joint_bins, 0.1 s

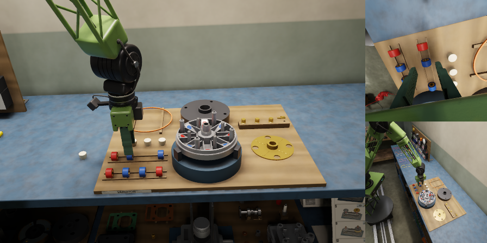R joints -6 31 120 0 29 -119, 712 63 51, 0 0 -100, 82 57 0, 43. Torso joints 577. Base. Camera 218 -441 538, 71 48 -51, 54 -84 -4

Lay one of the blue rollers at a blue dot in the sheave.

128 129 128 128 127 129 105 128 128 128 128
